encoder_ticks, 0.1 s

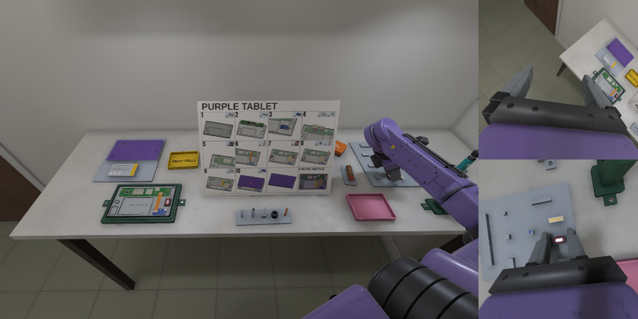R joints 152 106 28 87 3 118 63, 335 -722 32, -24 -51 -83, -91 42 0, 34. L joints 153 88 66 121 45 116 5, 460 410 353, 62 16 -77, 24 -97 0, 94. Torso joints 685. Base. Head -26 46. Camera 123 -35 602, 63 -30 -72, -43 -90 0
3775,3259,2361,3037,2079,3394,2770,34,3788,3045,2798,3423,2555,3365,2105,94,685,0,0,2048,1755,2569

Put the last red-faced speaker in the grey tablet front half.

3775,3259,2361,3037,2079,3394,2770,22,3788,3045,2798,3423,2555,3365,2105,94,685,0,0,2048,1756,2569
